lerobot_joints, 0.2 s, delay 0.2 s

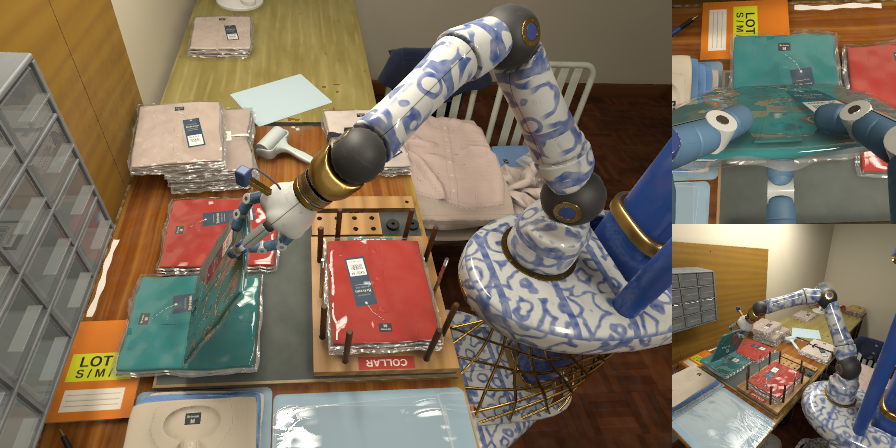R joints 37 36 69 97 104 -47 7, 673 75 286, 67 -6 -74, -45 -83 -33, 31, tips 0 -31 147, 27 14 146, -9 2 144. Torso joints 500. Base. Camera 609 549 856, -12 -66 -74, -99 11 5
{"j1.pos": 36.5, "j2.pos": 36.2, "j3.pos": 68.7, "j4.pos": 96.8, "j5.pos": 104.2, "j6.pos": -47.3, "j7.pos": 6.7, "grip.pos": 22, "thumb_x.pos": 0.0, "thumb_y.pos": -30.9, "thumb_z.pos": 146.9, "index_x.pos": 27.0, "index_y.pos": 14.5, "index_z.pos": 146.3, "middle_x.pos": -9.0, "middle_y.pos": 2.4, "middle_z.pos": 143.6, "t1.pos": 500.4, "forward.pos": 0.0, "left.pos": 0.0, "turn_left.pos": 0.0}

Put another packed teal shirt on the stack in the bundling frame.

{"j1.pos": 33.2, "j2.pos": 33.5, "j3.pos": 74.4, "j4.pos": 76.5, "j5.pos": 123.1, "j6.pos": -71.5, "j7.pos": -8.5, "grip.pos": 24, "thumb_x.pos": 0.0, "thumb_y.pos": -34.1, "thumb_z.pos": 145.9, "index_x.pos": 29.4, "index_y.pos": 19.6, "index_z.pos": 147.5, "middle_x.pos": -4.9, "middle_y.pos": -0.1, "middle_z.pos": 141.4, "t1.pos": 500.5, "forward.pos": 0.0, "left.pos": 0.0, "turn_left.pos": 0.0}
